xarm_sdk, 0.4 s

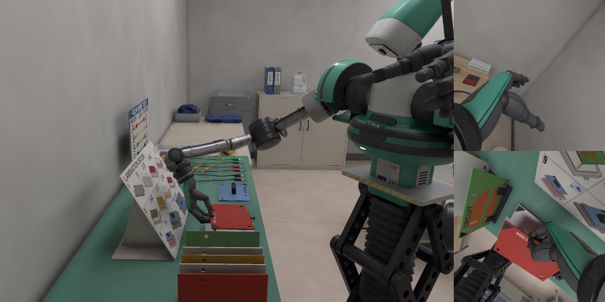R 414 -303 119, -75 57 -33, 41 2 -91, 0, tips 22 66 109, 21 77 127, 5 73 126, -12 73 122, -28 80 109. L 507 375 585, 93 -21 -29, -25 -97 -8, 96, tips 15 12 123, 21 -106 124, 4 -106 125, -13 -107 122, -28 -104 102. Base. Camera 912 710 623, -45 -85 -26, -89 46 2
right.set_servo_cartesian([413.9, -302.9, 118.5, -109.8, -14.6, 58.2])
right.set_gripper_position(0)
right.move_thumb(22.1, 66.1, 109.2)
right.move_index(21.5, 76.5, 127.0)
right.move_middle(4.5, 73.0, 125.7)
right.move_ring(-12.4, 72.8, 121.9)
right.move_little(-27.6, 80.5, 109.3)
left.set_servo_cartesian([506.6, 375.5, 585.3, -163.7, -72.5, -29.9])
left.set_gripper_position(850)
left.move_thumb(15.0, 12.0, 123.1)
left.move_index(21.1, -105.6, 124.2)
left.move_middle(4.0, -106.2, 125.3)
left.move_ring(-12.6, -106.9, 121.5)
left.move_little(-28.1, -104.4, 102.2)
base.move(0.0, 0.0, 0.0)

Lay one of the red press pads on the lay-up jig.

right.set_servo_cartesian([409.8, -314.6, 99.8, -106.3, -10.0, 53.3])
right.move_thumb(24.3, 80.9, 95.0)
right.move_index(20.8, 64.0, 125.6)
right.move_middle(4.9, 62.4, 122.1)
right.move_little(-27.2, 80.7, 109.3)
left.set_servo_cartesian([506.7, 375.6, 585.2, -163.6, -72.5, -30.0])
base.move(0.1, 0.1, 0.0)
